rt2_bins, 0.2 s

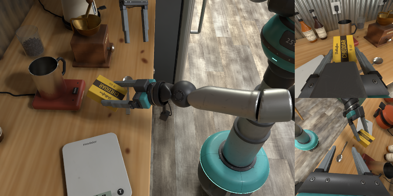R 359 -355 218, 36 50 -79, 93 -30 24, 53. L 519 -289 139, 42 -83 -36, -90 -44 -1, 70. Camera 792 160 732, -44 -47 -77, -73 68 0

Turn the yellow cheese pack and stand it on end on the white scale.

0 138 127 129 145 137 107 86 127 127 139 112 111 113 47
